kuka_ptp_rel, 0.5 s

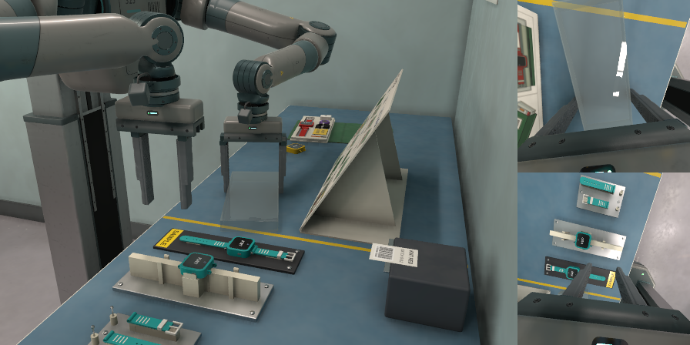R joints 67 81 -71 135 -95 90 -42, 392 -411 136, -1 0 -100, -100 -8 1, 57. L joints 75 7 -99 111 73 -86 32, 425 -70 18, 0 0 -100, -96 -28 0, 117. Torso joints 691. Base. Camera 769 -1043 472, -30 88 -38, 95 32 -1

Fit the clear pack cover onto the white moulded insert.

L: PTP_REL {A1 1.77, A2 -0.03, A3 1.79, A4 1.25, A5 2.33, A6 -1.46, A7 0.66}
L: GRIP(112.7)
